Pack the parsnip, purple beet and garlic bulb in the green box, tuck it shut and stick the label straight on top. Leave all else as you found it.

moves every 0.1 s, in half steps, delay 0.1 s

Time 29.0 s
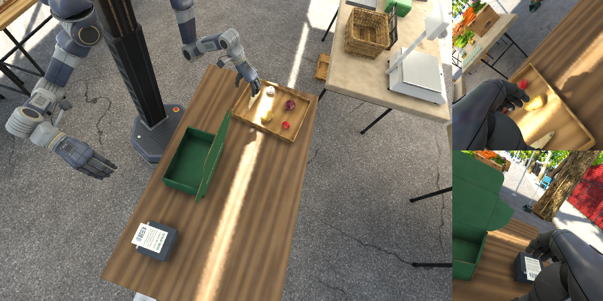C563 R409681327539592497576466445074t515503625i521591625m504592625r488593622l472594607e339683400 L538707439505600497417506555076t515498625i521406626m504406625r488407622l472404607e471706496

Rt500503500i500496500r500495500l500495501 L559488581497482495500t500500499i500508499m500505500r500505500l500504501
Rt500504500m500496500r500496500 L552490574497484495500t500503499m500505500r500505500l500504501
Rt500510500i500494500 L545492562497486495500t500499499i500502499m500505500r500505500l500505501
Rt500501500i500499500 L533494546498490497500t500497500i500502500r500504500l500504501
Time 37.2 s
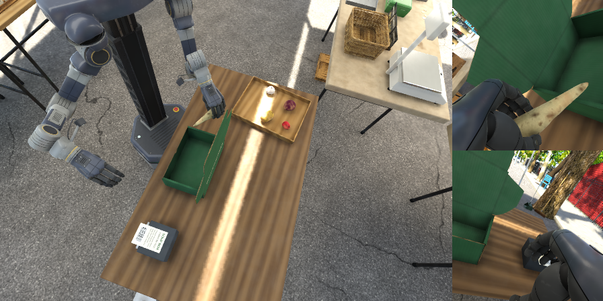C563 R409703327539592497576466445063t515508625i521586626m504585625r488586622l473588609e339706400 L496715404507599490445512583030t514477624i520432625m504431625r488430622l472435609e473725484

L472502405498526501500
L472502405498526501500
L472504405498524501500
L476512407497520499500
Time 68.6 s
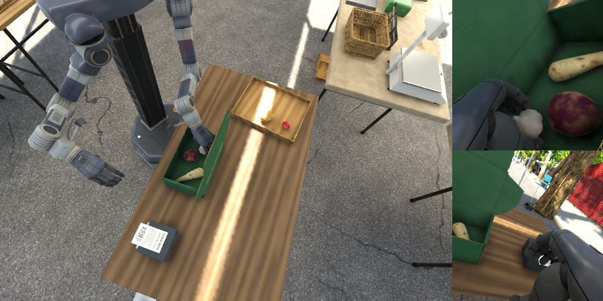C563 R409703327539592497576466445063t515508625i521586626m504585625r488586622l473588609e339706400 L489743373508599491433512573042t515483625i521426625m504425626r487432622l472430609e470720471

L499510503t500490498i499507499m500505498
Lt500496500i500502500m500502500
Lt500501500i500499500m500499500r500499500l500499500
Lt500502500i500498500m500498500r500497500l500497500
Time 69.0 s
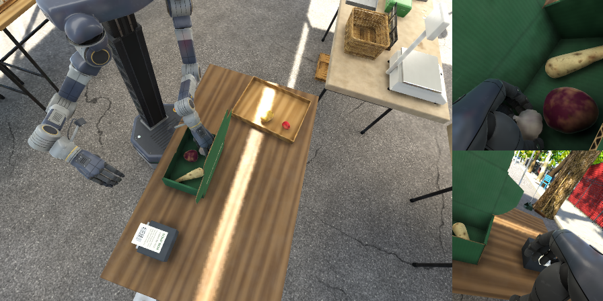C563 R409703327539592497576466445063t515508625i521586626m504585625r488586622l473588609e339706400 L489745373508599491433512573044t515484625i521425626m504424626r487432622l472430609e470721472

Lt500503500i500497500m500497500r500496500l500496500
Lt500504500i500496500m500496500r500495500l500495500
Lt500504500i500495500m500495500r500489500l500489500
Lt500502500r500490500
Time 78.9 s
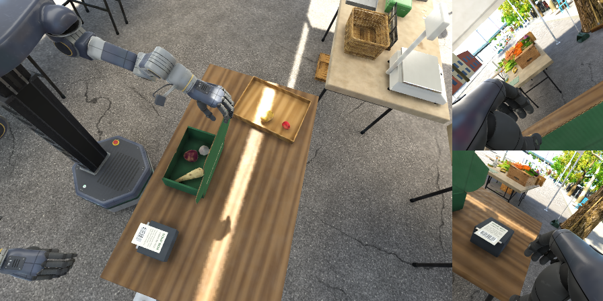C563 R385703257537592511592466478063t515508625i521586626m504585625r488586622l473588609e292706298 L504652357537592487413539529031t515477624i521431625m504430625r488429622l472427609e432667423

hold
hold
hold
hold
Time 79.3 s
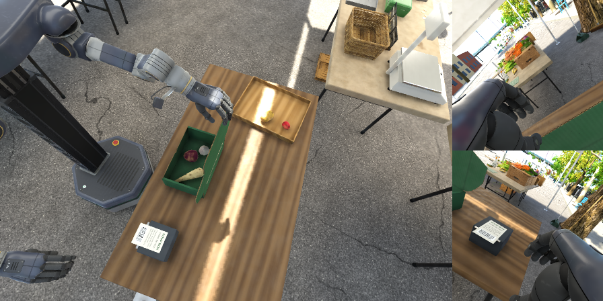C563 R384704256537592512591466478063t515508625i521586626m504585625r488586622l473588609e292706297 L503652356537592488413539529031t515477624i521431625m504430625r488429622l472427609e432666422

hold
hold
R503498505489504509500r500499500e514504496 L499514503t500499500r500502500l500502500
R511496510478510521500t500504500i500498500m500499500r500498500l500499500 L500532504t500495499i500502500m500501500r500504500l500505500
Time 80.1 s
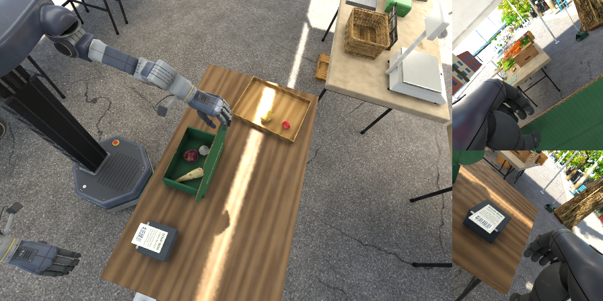C563 R388703258519598494594480473058t515511625i521584626m504584625r488584622l473586609e295703293 L504664356537592488413539529025t515473624i521433625m504432625r488434622l472432609e431674425

R539494518490512518500t500499500i500500499m500499500l500499500 L498530504t500498500
R545492519492514517500t500505500i500497500m500498500r500498500l500499500 L498520504t499500501i500503500m500504500r500505500l500505500
R546494521495514515500t500499500i500499500 L499510503t500498501i500504500m500505500r500505500l500505500
R546494521496514512500i500500501m499500500r500498500l500499500 L498502504499500498500i500504500m500505500r500505500l500505500
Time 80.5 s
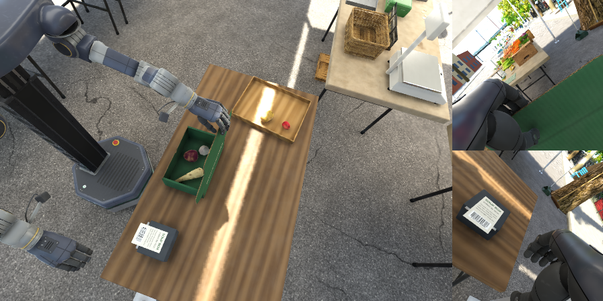C563 R397702261504599486593491465053t515514625i521582625m504582625r488582622l473584609e303696284 L504670356537592487413539529017t515469624i521437625m504437625r488439622l472437609e430679426

R545494519497512511500t500499500i500499500m500499500r500499500 L491500505498500492500t500496500i500504500m500505500r500505500l500505500
R545494519499512510500i500499500r500499500l500498500 L484500508495500484500t500495500i500504500m500505500r500505500l500506500
R544494518498512508500t500505500i500497500m500498500r500499500 L476504510492500475500t500495500i500504500m500505500r500505500l501506500
R544494518500512507500t500502500i500498500m500497500r500498500 L472508512490500469500t500499500i500504500m500505500r500505500l501501500
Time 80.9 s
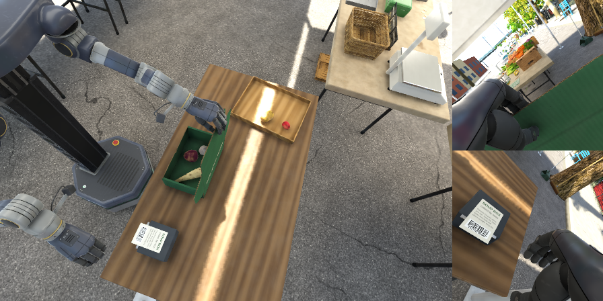C563 R407701264494599485590498456053t515513625i521580626m504581625r488581622l473582609e316689278 L502671357545588485417547528007t515465625i521442625m504443625r488445622l472443610e429683428

R545494519503512505500t500506499i500496500l500499500e559472489 L471512513489500467500t500500499i500504500m500505500
R545494519505512504500t500500499i500499500m500498500r500498500l500499500 L470518512488498465500i500504500e464566536
R544496518505512504500t500499500l500499500 L470522512488498465500i500504500r500501499
R544496518504512502500t500499500i500499500m500499500r500498500l500498500 L472526512488500465500t501490498i500503499m500501499r500502499l500503499
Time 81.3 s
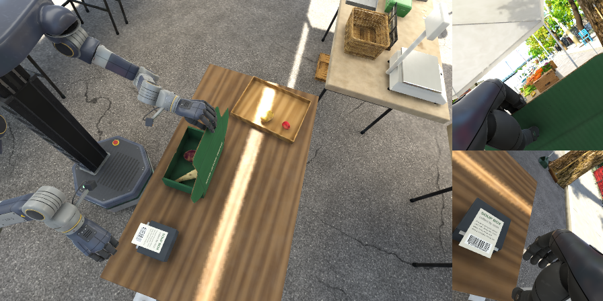C563 R417700268489599488585504448046t515517624i521577626m504578625r488579622l473581609e329683275 L496672359566572478432570523004t515466624i521446626m504449625r487448622l472441610e423698436

R543494516506510501500i500499500m500499500 L476534510488500465500t502482495i500507497m500503498r500503499
R545494517509510499500l500498500 L479540511488498465500t502477492i499510495m500504497r501503499
R545496517510510496500t500505500i500497500m500498500 L483546510489498467500m500506497r501505498l501503499
R544496515510510496500t500500501i500499500m500499500r500498500l500499500 L486550508487498468500t502482493i499509496m501508496r501507497
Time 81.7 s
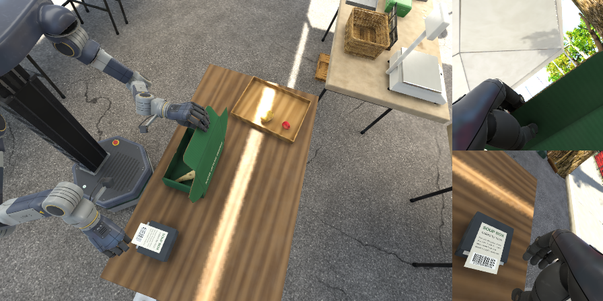C563 R427700271488599495580507441045t515517624i521577626m504577625r488577622l472579609e341680276 L490675361583549472454587516000t515461623i521447625m504447625r487447623l472442610e411712441

R543496516510508496500t500504500i500497500m500498500l500499500 L493556507487498468500t502484494i500511496e444540511
R543496516510508494500t500499500i500499500m500499500l500498500 L499562506488498470500m501510495e464524518
R544494515512508493500t500501500m500498500 L504560502488500470500r502507497e486508516
R544494515512506493500i500499500m500499500r500499500l500498500 L507554500487500468500
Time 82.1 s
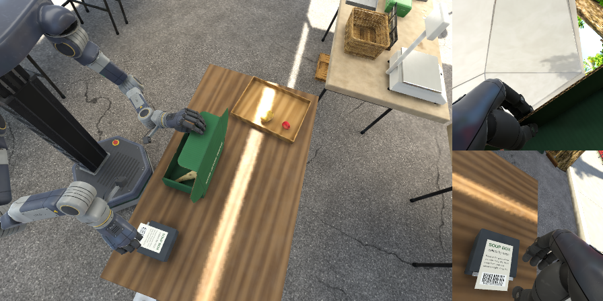C563 R436699275491600504577509436041t515519624i521574626m504575625r488576622l472578609e349679279 L488683362592524470478597508000t516461624i522448625m504448625r487449622l473444609e399721445

R543494516514506492500m500499500 L509544499490502473500
R543496516515506491500t500501500r500498500 L509540499494502483500t501485495i499507497m501508497r501504498
R543496516516506488500m500498500l500499500 L509530499497502495500t500494499i499503499m500503499r500502499
R543496516516504488500t500502500i500499500m500498500r500498500l500498500e520496509 L509522499499502506500t500501500i500500499m500501500r499500500l500499500
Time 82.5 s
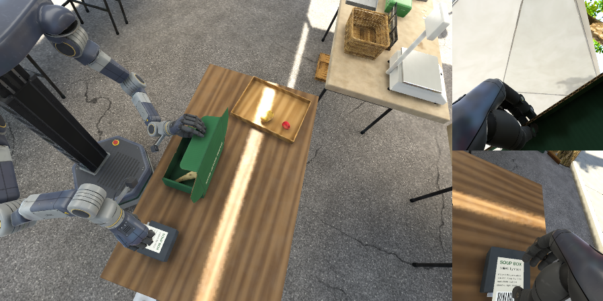C563 R446698278498599516574512434039t515520625i521573626m504574625r488574622l472576609e356678282 L488688362595501468499600501000t516461624i522446625m504446626r488447622l473444609e401719446

R543496516518504487500t500505499i500497499m500499500 L507516500498502513500t500503500i500500499m500500499r500499499l500498500
R542496514518504487500t500502500i500498500m500498500r500498500 L506510501498504515500t500500499i500503499m500503499r501503499l500499500
R542496514519502486500t500504499i500497500l500499500 L500504504497506518500t500500499i500503499m500503498r501502499l500499500
R540496515520500483500t499500500i501500500 L494498509495506519500t500503499i500500499m500500498r501500499l500496500
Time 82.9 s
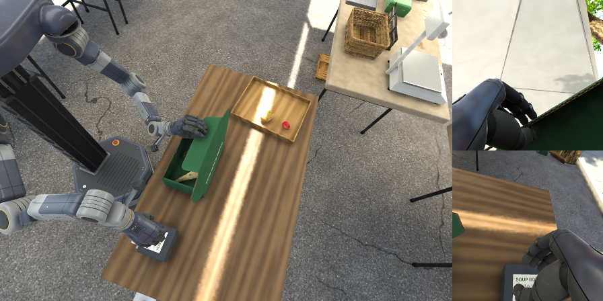C563 R456697281509595529574513434034t515523624i521571625m504572625r488572622l472574609e360678284 L489689361594507466493600499007t516464624i522443626m503442627r487443623l473443609e401720446

R540496515520500483500 L482496516498500527500t500513500i500487499m501491497r500488498l500492500
R540496515520500483500t500499500i500501500 L472492524501494537500t500507500i499493499m501495498r501492499l499495500
R539498518521498480500 L468490536502496538500t500510501i499486499m501488499r501490498l500490501
R539498518521498480500 L471490544500498538500t500503500i499496500r501492498l499492500
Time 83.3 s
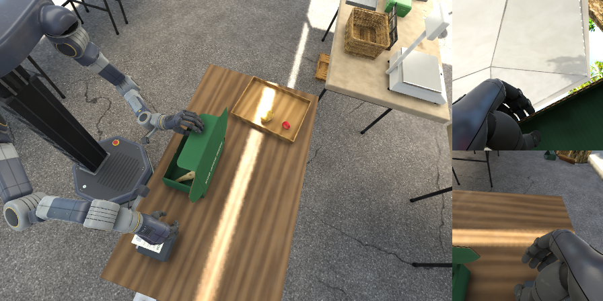C563 R466696285520588544576514437033t515523624i521571625m504571625r488572622l472574609e363680287 L484687365590527466471596499024t515473624i522435625m504434625r488433622l473437609e393724446

R539500518522496479500 L485494556498500539500t500503500i500496500m501492499r500491498l500492500
R539500518524496478500 L500500566498502539500i500499501m500498500l500496500
R535502518524494478500 L510504574495502538500m500501501l500497500
R532502518521492477500 L513506579494504539500t500501500m499503501r500502501e519488538
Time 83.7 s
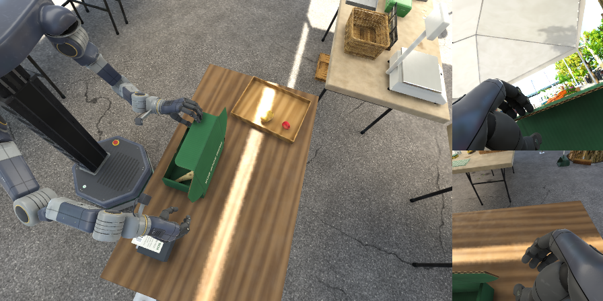C563 R476696289532574559580512442033t515523624i521571625m504571625r488572622l472574609e366684291 L482687377579551465445584498035t515476624i521428625m505425624r488423620l473427609e387726448

R527502514520490476500 L517508577493506537500m499505500r500505501e526484545
R521502511520488476500 L521510576493508537500m499506500l500501500
R514502508518486475500 L531510570490508537500i499502500m500502500l500501500
R509500506516486476500 L541508564487510536500
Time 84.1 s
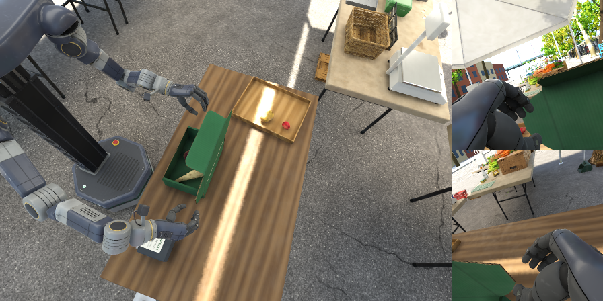C563 R482696292537558573587506451033t515523624i521571625m504571625r488572622l472574609e369687295 L486690394560569459424565497033t515477624i521429626m504429625r488428621l473426609e392723457

R501500502509492485500 L550508558486512534500
L553506556485512533500
L556506553481512530500
L557508547478512530500
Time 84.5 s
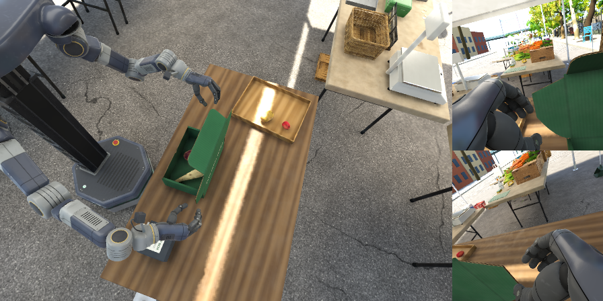C563 R483696292539550578589500455033t515523624i521571625m504571625r488572622l472574609e370688297 L497692406537577447410543499032t515477624i521430626m504429625r488428621l473427609e401715466

L561510531477514528500e548450520
L565510510476514526500e553446505
L567510491474514523500
L566510478472516520500
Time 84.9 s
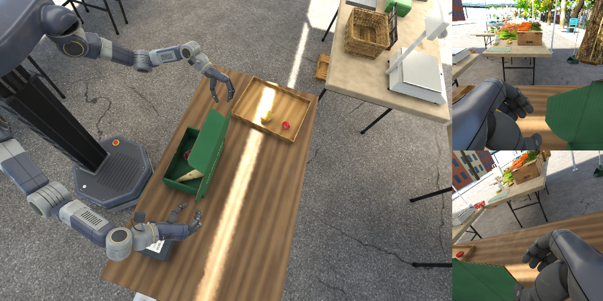C563 R483696292539550577589500455033t515523624i521571625m504571625r488572622l472574609e370688297 L511695411514572432403522503032t515477624i521430626m504429625r488428621l473427609e412704470

L550510479471516511500
L532508483472512501500
R497498502 L514506492482506497500
hold
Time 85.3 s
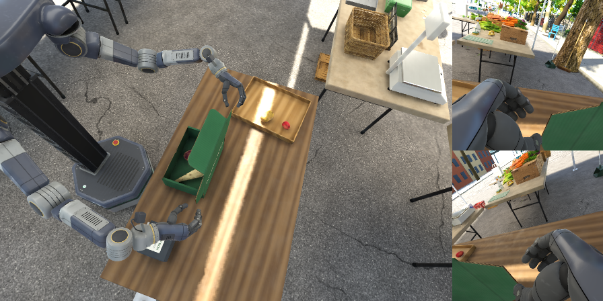C563 R483696292539550577589500455033t515523624i521571625m504571625r488572622l472574609e370688297 L521696406501557418402517510032t515477624i521430626m504429625r488428621l473427609e420697463

L497498499
L497498499500500500500
hold
hold
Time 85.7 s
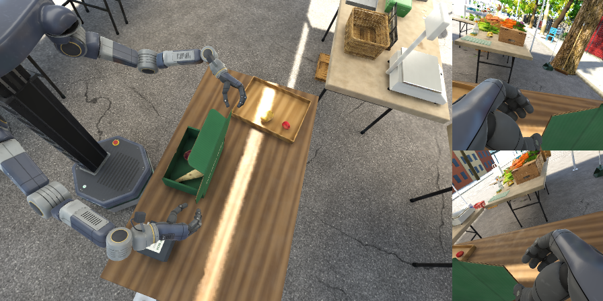C563 R483696292539550577589500455033t515523624i521571625m504571625r488572622l472574609e370688297 L521696406501556417402518511032t515477624i521430626m504429625r488428621l473427609e421697462

hold
hold
R494498499 L494496499
hold
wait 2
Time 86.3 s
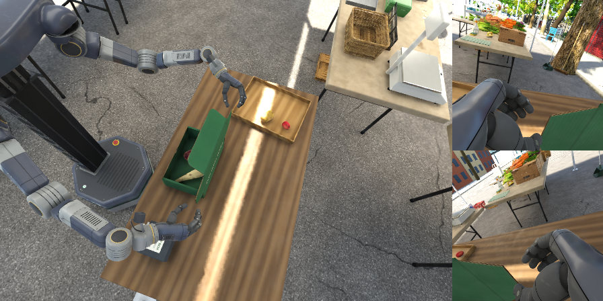C563 R483696292539550577589500455033t515523624i521571625m504571625r488572622l472574609e370688297 L520696406501556417402518511032t515477624i521430626m504429625r488428621l473427609e421697463

R500498507t500501500i500499500r500499500l500499500 L496500493499502506500i500502500m500501500r500501501l500501500
R502498515t500506499i500497499m500498499r500497500l500497500 L495498484496504512500t500495499i500504499m500502499r500503501l500502500
R506498525t500501500i500499500m500499500 L493496476494508518500t499500500i500501500m500501500
R509496530t500505500i500497500m500498500r500495500l500495500 L491498470493510523500t500496500i500503500m500501500r500505500l500505500
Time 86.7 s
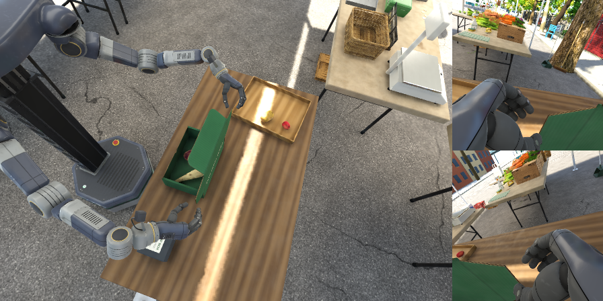C563 R483696294539550577589500455031t515524624i521570625m504571625r488571622l472573609e370689298 L520696404497555416402513512030t515476624i521431625m504430625r488429622l473428609e422696462

R509496530t500502501i500497501m500496501 L490498469494508518500t500500501m500502500l500503500
R506498529i500496500r500495500l500495500 L489498471497506511500t500497501i500505500m500505500r500506500l500505500
R504498530t500503500i500495500m500495500l500496500e505502504 L488498472499502506500t500497500i500504500l500504500
R505498527t500501500i500498500m500499500e505500504 L487498475t500495500m500504500
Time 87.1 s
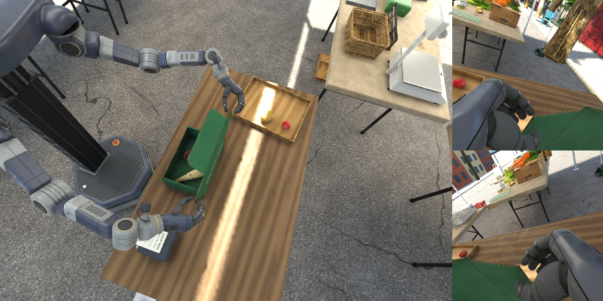C563 R486696300539550577589500455024t515528624i521567626m504567626r488565622l472568609e371690300 L518696398485550415402501518025t515474624i521435625m504433625r488435622l473432609e425692459

R504498521t500506498i500497499m500498499e506500506 L489498479t500497499m501500500
R502498515t500501500i500499500m500499500 L492498484t500493499i500504499m500501500
R500498507t500505499i500497499m500498499 Lt500499500i500501500
R498498504t501508498i500495499m500497499 Lt500495499i500503499m500502500
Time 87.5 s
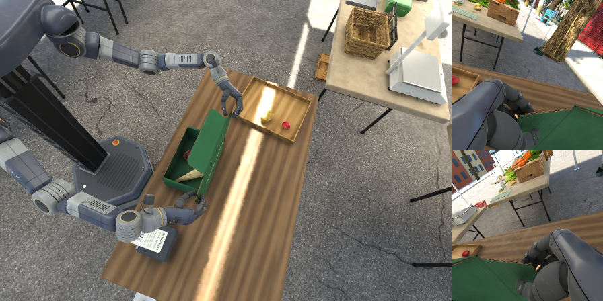C563 R487696305539550577589500455017t515532623i521563625m504564625r488563622l472565609e371691300 L516696393485550415402500518017t515469624i521438625m504435625r488437622l473435609e424693457

Rt500499500i500501500m500499500 L497498499t500501500i500499500m500501500
Rt500502500i500499500m500499500r500495500l501496500 Lt500496499i500503499m500501499r499505500l500506500
Rt499498502i500499501m500497501l501495500 Lt500499501i500503501m500505500r499506500l500505500
Rm500496501r500495500l500495500 Lr500506500l500505500
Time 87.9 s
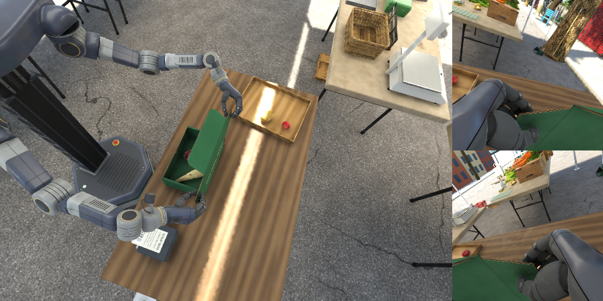C563 R487696305539550577589500455013t516534623i521561625m504563625r488562622l472564609e371691300 L516696393485550415402500518013t515466623i521440625m504437625r488438622l473436609e424693457

Rt499502501i500497501m500496501r500495500l500495500 Lt500499501i500503501r500506499l500505500
Rt500504500i500495500m500495500r500495500l500496500 Lt500497500i500506500m500505500r500506499
Rt500505500i500495500m500494500r500495500l500495500 Lt500496500i500506500m500505500l500505500
Rt500503500i500494500m500494500r500499500l500496500 Lt499500500i500505499m500505500r501500500l500504500
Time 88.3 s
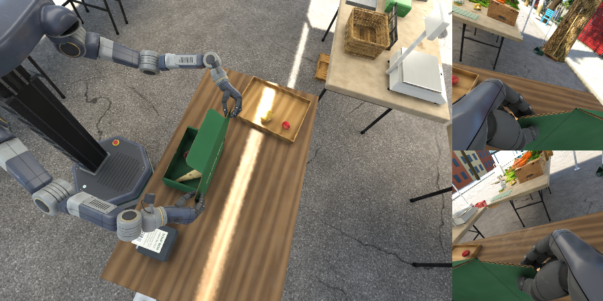C563 R487696305539550577589500455007t515536625i521558626m504558626r488556622l472557609e371691300 L516696393485550415402500518006t515464624i521444626m504442625r487446622l473443609e424693457

Rt500501500m500497500r500499499l500496500 Lt500501500m500505500
Rt501506498i500498499m500499499r500498499l500497500 Lt500495499i500503499m500500499r501502499l500505500
Rt501512496i500496498m500499498 Lt501489497i500505499m500500499r500502499
Rt502516494i500495497m500498498r500498499 Lt502484494i500507497m500501498
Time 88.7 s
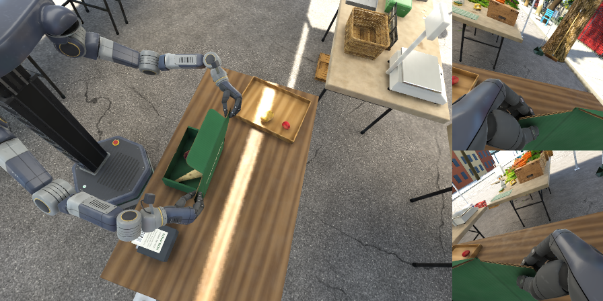C563 R487696305539550577589500455001t515537625i521552626m504553626r488555622l472552609e371691300 L516696393485550415402500518001t515464625i521449625m504448625r488446622l473448609e424693457

Rt501514495m500497498r500497499 Lt501486495i499508497m500503499r500502499
Rt501514495i499493497m500495498l500498500 Lt501486495i499509496m500504498
R491498501500506500500 L492498502500494500500m500504499
R486498504500514500500 L486498504500484500500
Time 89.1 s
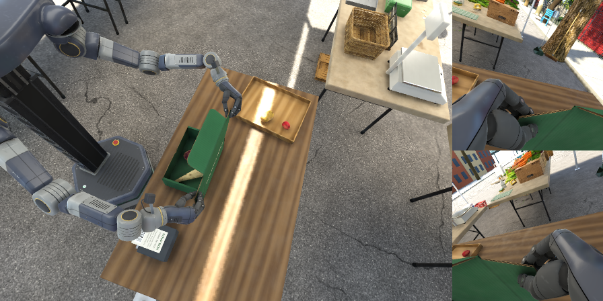C563 R487696305539550577589500455000t515539624i521552625m504554625r487555622l472551609e371691300 L516696392485550415402500518000t515461624i521449626m504447625r488446622l473451609e424693457

R481500507500524500500r501496499 L479498504500476500500e470536523
R477500512500532500500 L473500505500470500500
R473500514500534500500 L471500502498466501500
R475500517502534499500 L471500499498466501500
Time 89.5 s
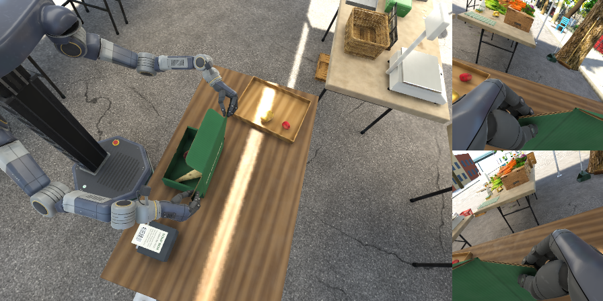C563 R485696306551551569581500441000t515539624i521552625m504554625r487556623l472550609e364699300 L513696393500550414400501501000t515462624i521449625m504447625r487445622l473451609e418701462

R478500521503534501500 L471500494498468501500
R480500524503532501500i500494498r500494497 L469500491498468501500
R480500529500532500500e493528530 L467500488498466501500
R480502533500534500500e499524536 L466500483498466501500
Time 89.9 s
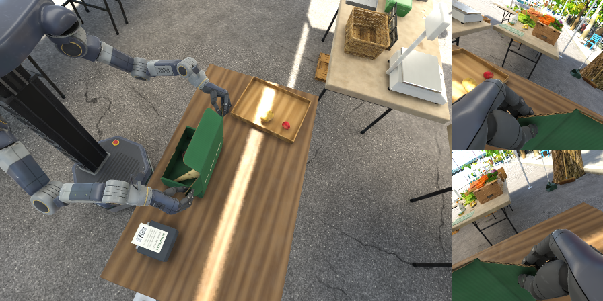C563 R480696309567550554563500422000t514539624i521552625m504554625r487556623l472550609e358708304 L508696394522550416403501475000t515462624i521449625m504447625r487445622l472450609e410710462

R484502535503534501500e506522541 L465500477501468502500
R486502539503534501500i499493497r501497499 L464502473501468502500
R489502544500532500500 L467502469498468501500
R493504546500532500500 L468502463498468501500
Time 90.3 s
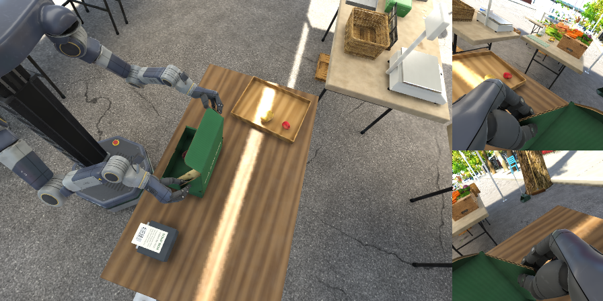C563 R477696315580550535540500409000t515540624i521553625m504553625r487553621l472550609e358713313 L502696391543550425413500451000t515461624i521448626m504447625r488447621l473451609e404716455

R500504549501534502500 L469504458500468500500
R505504551501532502500 L473504453500470500500e512496455
R509504546500524500500 L479504454500476500500e519490462
R508504540500516500500 L484504458500484500500t499488496m501502499
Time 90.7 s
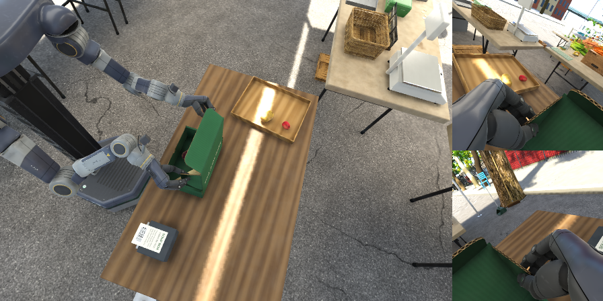C563 R476696322586549513516500401000t516540624i521556626m504553625r488551621l472550609e365713322 L497696386561549438429500430000t517461624i521445627m504448625r488448621l473451609e403718446

R500508531t499512496 L482508471
R491514524502498499500 L477514481498504501500
R480522524502494496500 L469520488497506499500t497489497i499516495
R472528524502492496500 L464528491496508498500
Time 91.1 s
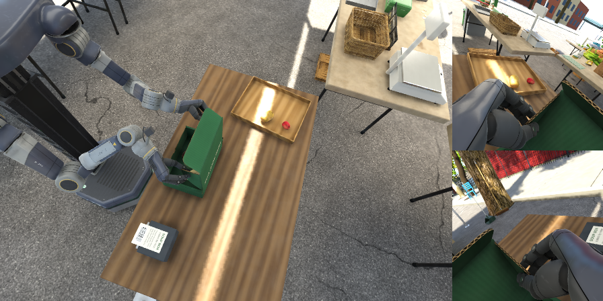C563 R476697326588548504505499400001t517540624i521558626m503555626r488551621l472550609e367713325 L494697383568547444436500423002t517461624i521443627m504445626r488448621l473451609e403718442

R470534523501492494500t498511496 L464534494495510496500
R471538522502492492500 L466538495494510494500
R474542518504490491500 L469542496491510494500
R474544516504490491500 L472546496491512494500t502489496m500506497
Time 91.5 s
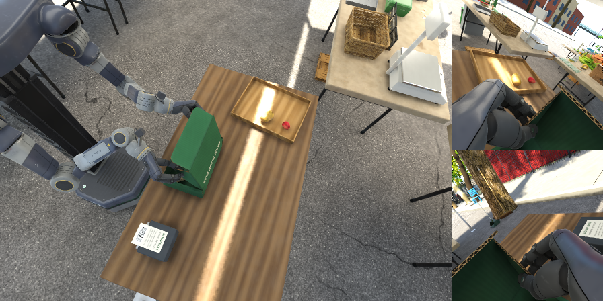C563 R469701328591541505506499400002t515540624i522559627m503556626r488551621l472550609e358720327 L487701386570541442436501423003t514462625i522442628m505445626r488448621l473451609e393724445

R476546510504490491500 L476548499492512495500
R478548506504488491500e439524507 L479548501492512495500
R479548504504488491500 L483548506492512495500
R481546500503488493500t502511496m501492496 L486546508492512495500
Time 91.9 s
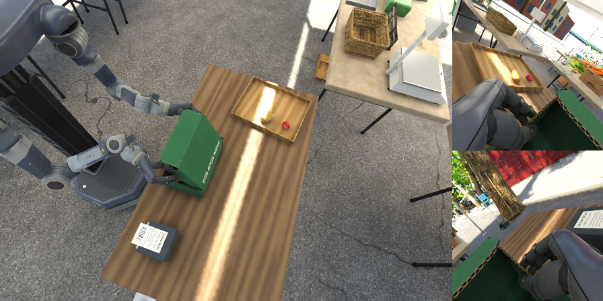C563 R463708329595531509510499401002t514540624i522558627m503556626r488551621l472550609e345726329 L482708388570531436433501426003t514462624i522442628m504445626r488448621l473451609e377730447

R486538499502490496500 L490540506496512498500t504489497i497517494
R491530501503492498500t504511496i499487495 L495530503497510499500
R496520500i499486495 L497520499
R498514501 L499514498t504487496m500505498
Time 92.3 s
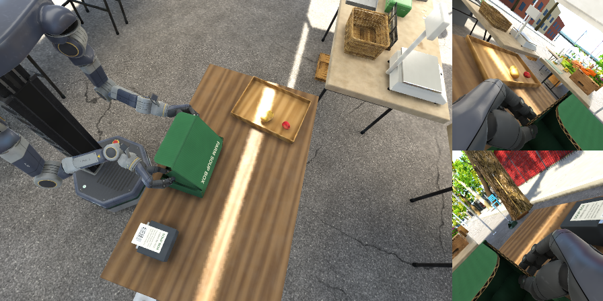C563 R460714328596525514515499401002t514539624i522556626m504556626r488552621l472550609e335729332 L480714391568524431429501430003t514463624i520444627m504445625r488448621l473451609e365731447

hold
Rt502513496i498488495m500494497
Rt501510497i498491497m500496498
Rt500503499i499497499m500499499
Rt500499500i500501500m500501500r500501500l500501500
R498510501t500498500i501502500m500502500r500503500l500503500
Rt500498500i500502500m500503500
